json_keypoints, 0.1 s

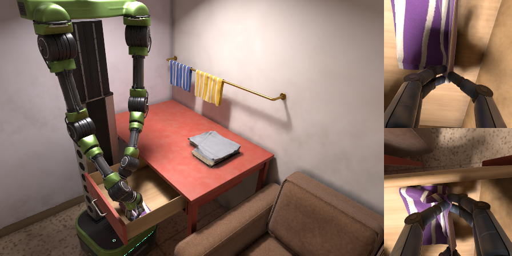R 434 -159 680, 1 0 -100, -19 -98 0, 0, tips 0 -5 142, 12 8 145, -12 8 145. L 276 -126 679, 0 1 -100, -18 -98 -1, 1, tips 0 7 142, 12 -10 145, -12 -11 145. Base. Camera 1246 -759 1747, -54 69 -47, 77 63 4
{"right": {"points": [433.0, -158.5, 799.6, 435.6, -148.9, 679.6, 431.8, -168.5, 679.6], "thumb": [0.0, -5.1, 141.8], "index": [11.5, 7.7, 145.1], "middle": [-11.5, 8.4, 144.9]}, "left": {"points": [275.9, -126.9, 799.3, 273.8, -136.3, 679.3, 277.6, -116.0, 679.4], "thumb": [0.0, 7.2, 142.0], "index": [11.5, -10.3, 145.2], "middle": [-11.5, -10.8, 145.2]}, "base": [0.0, 0.0, 0.000]}

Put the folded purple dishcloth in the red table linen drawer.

{"right": {"points": [433.3, -158.6, 798.9, 436.0, -149.0, 678.9, 432.2, -168.7, 678.9], "thumb": [0.0, 10.4, 133.8], "index": [11.5, -6.9, 138.1], "middle": [-11.5, -5.6, 138.8]}, "left": {"points": [275.2, -127.5, 798.7, 273.2, -136.8, 678.6, 276.9, -117.1, 678.7], "thumb": [0.0, -7.9, 134.0], "index": [11.5, 5.2, 138.2], "middle": [-11.5, 3.0, 138.8]}}
